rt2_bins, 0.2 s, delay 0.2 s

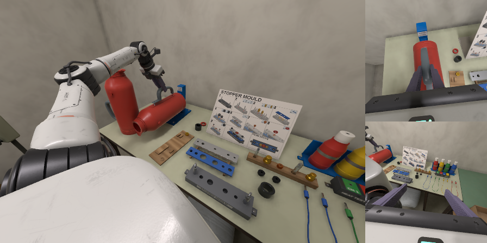R 165 -332 458, 71 46 -53, 52 -85 -4, 128. L 458 746 274, 47 18 -86, 35 -94 0, 27. Base. Head 54 35. Camera 122 71 546, 48 66 -57, 81 -59 0

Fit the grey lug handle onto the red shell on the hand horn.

0 128 128 128 128 128 128 0 128 128 124 128 128 128 254 128 128 128 128 128
